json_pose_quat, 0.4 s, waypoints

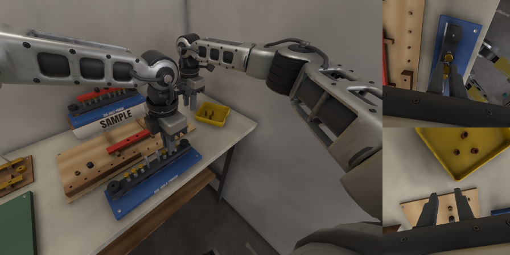R 585 -205 59, 0 0 -100, -94 -33 0, 30. L 401 -74 70, 0 0 -100, -94 -33 0, 11. Base. Camera 118 -30 385, 70 -27 -67, -36 -93 0
{"right": {"position": [0.585, -0.205, 0.059], "rotation": [0.000, -0.816, 0.578, 0.000], "gripper": 0.030}, "left": {"position": [0.401, -0.074, 0.070], "rotation": [0.001, -0.816, 0.579, 0.000], "gripper": 0.011}, "base": [0.000, 0.000, 0.000]}

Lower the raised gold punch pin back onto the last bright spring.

{"left": {"position": [0.401, -0.074, 0.066], "rotation": [0.001, -0.815, 0.579, -0.001], "gripper": 0.000}}
